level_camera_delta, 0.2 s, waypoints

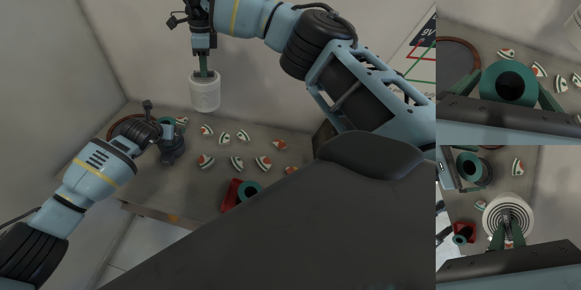R -47 280 541, 0 100 0, 0 0 100, 15. L -195 472 464, 10 66 75, 99 1 -14, 110. Base. Head -30 51. Camera 1350, 0 78 63, 100 0 0

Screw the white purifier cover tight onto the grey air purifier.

R491499494500500500485 L498499490500501500500 B500501500 E500500
